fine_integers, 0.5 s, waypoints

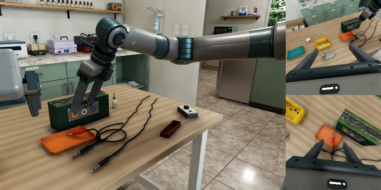R 687 106 137, 43 10 -90, 23 -97 0, 80. L 525 436 254, 72 -40 -56, -47 -88 3, 128. Camera 160 551 391, 52 -80 -31, -83 -55 2
68714,10622,13687,-29920,-3432,-6934,7965,52498,43623,25376,25014,-6084,13122,12800

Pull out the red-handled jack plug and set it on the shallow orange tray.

68669,10560,13923,-29933,-3427,-6910,7965,52503,43619,25385,25022,-6094,13135,12800
